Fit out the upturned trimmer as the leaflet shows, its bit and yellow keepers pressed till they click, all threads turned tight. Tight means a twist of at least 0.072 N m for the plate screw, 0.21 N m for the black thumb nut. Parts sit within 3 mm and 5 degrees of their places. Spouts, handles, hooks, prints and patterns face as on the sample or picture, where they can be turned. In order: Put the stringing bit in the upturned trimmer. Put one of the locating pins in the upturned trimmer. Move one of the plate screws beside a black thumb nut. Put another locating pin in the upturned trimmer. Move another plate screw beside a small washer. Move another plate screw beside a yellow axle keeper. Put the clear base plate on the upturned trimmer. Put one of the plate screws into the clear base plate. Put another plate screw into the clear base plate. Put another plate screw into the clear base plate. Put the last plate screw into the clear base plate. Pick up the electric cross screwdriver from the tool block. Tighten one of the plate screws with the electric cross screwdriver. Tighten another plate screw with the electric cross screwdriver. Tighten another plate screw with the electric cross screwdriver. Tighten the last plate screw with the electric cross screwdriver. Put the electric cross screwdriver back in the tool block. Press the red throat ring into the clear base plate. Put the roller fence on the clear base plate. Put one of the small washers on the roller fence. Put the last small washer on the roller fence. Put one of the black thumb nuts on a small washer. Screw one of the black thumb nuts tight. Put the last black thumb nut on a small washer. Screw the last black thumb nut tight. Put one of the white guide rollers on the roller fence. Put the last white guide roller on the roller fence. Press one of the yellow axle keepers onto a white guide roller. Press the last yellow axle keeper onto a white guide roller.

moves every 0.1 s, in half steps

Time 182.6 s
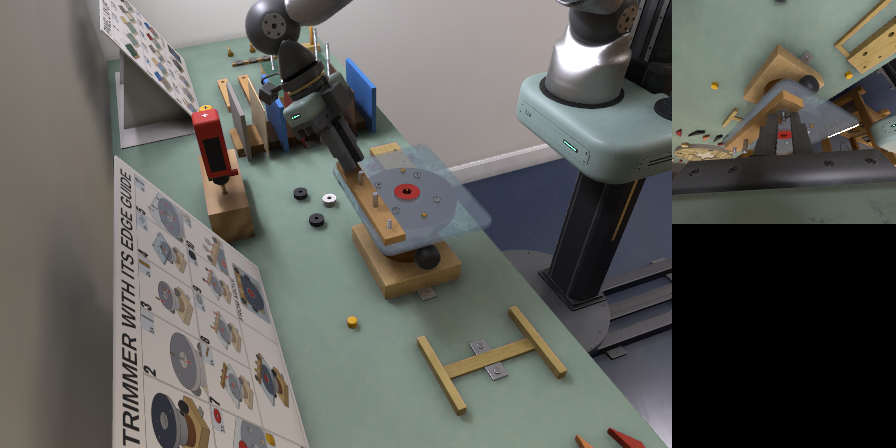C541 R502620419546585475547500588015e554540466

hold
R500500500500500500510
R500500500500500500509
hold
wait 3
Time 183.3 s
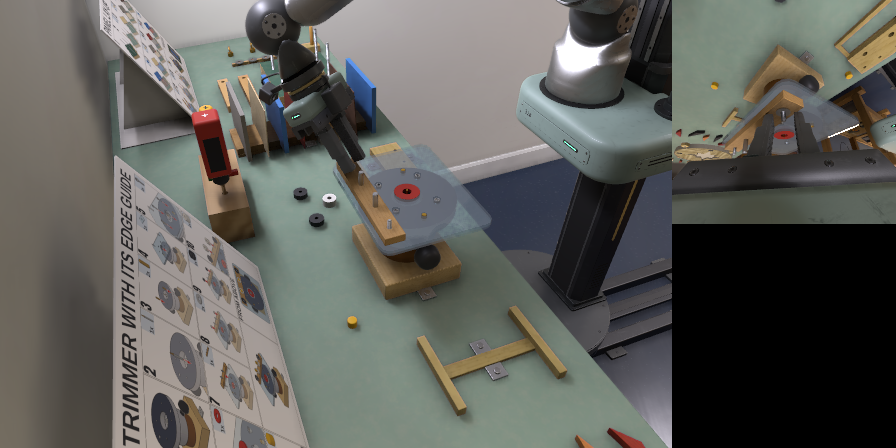C541 R502620419546585475547500588024e554540466

R500484500500500500497
R502470504
R511466521502502501500
R524472544505502504500
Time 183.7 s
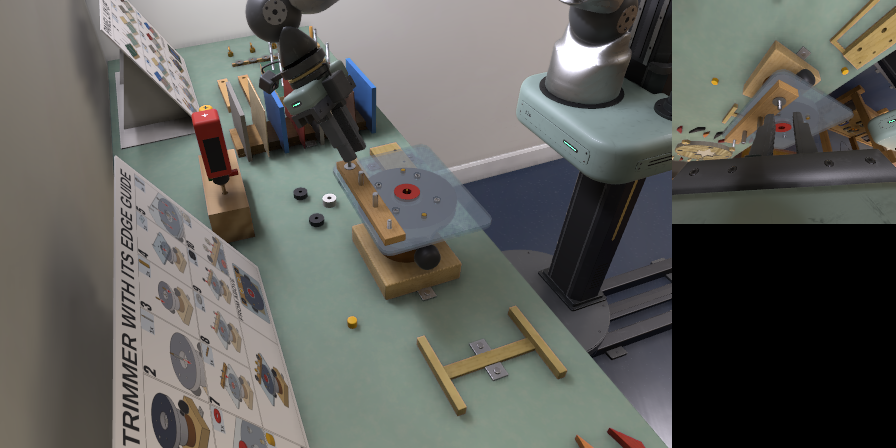C541 R503615421546585475548500588021e556536468

R542484567508502509500e557436521
R551498584512504514500
R554508591515504517500
R554516591517504518500
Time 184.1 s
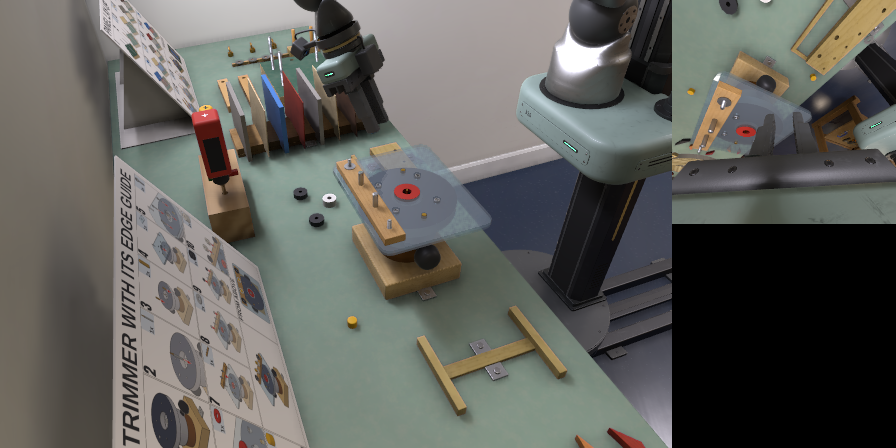C541 R514614439537591481550498586021e570522474

R553528588517506518500
R550538586515506519500
R547550581515506519500
R544562574517504518500
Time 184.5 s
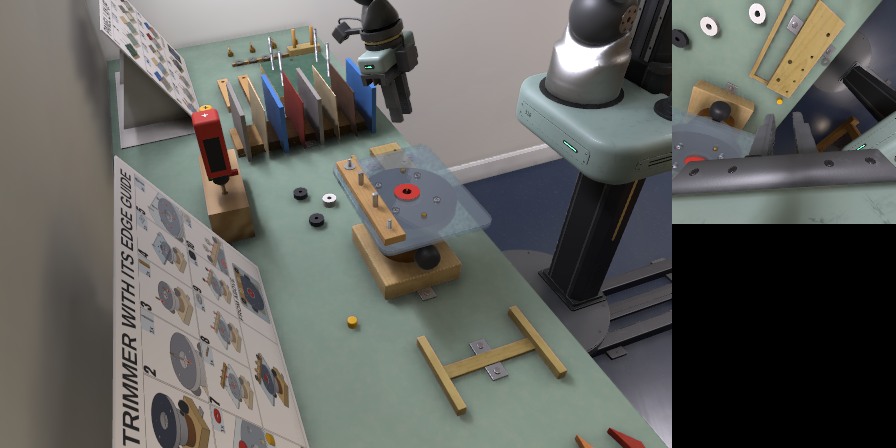C541 R525622458522597491555496583021e583512480

R539572567515504517500
R535580559514506518500
R530586550514506518500
R524586541512504517500
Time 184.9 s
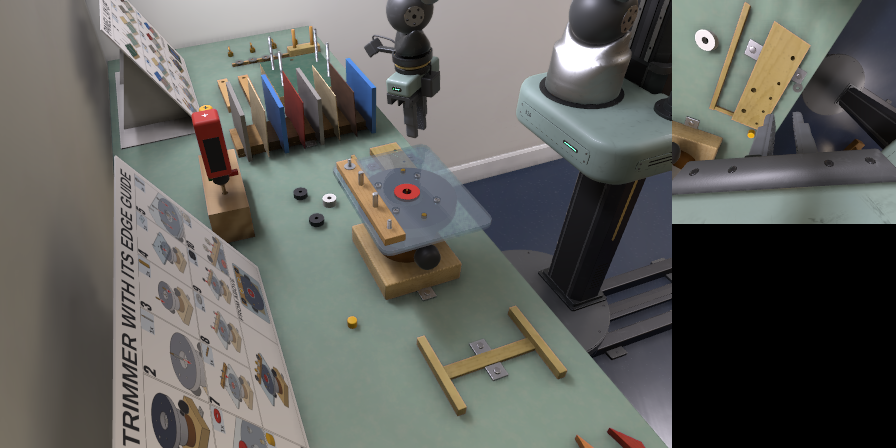C541 R533640471509600501559494581021e584512480

R519572532507504510500
R515554524504502505500
R508536513
R502520504
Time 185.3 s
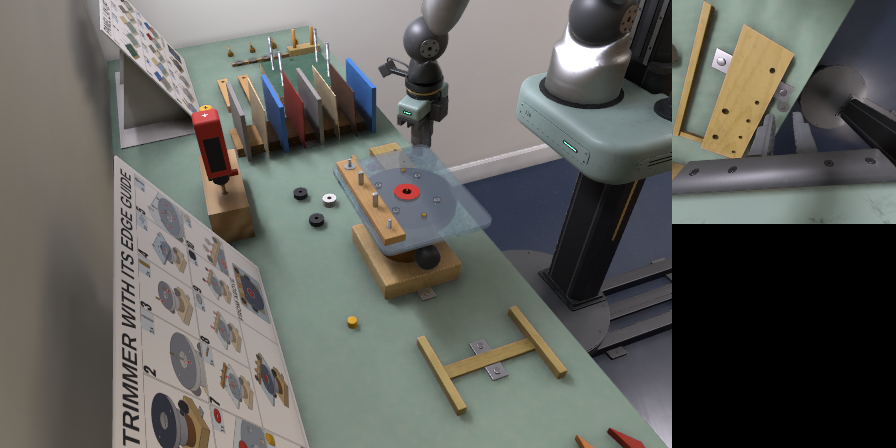C541 R536653477503600504561495579021e579515476

R500508500
hold
hold
hold
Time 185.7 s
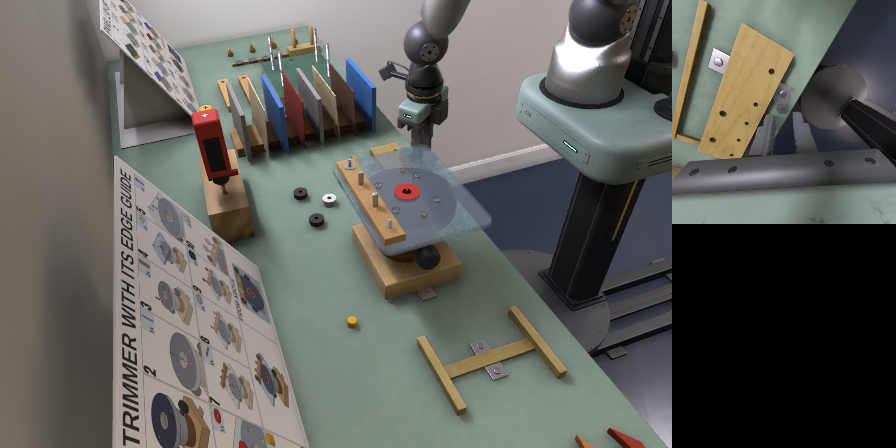C541 R536654477503600504561495579021e578516476

R500510500500492500500
R500518500500484500500
R500522500500484500500
R502522501500488500500
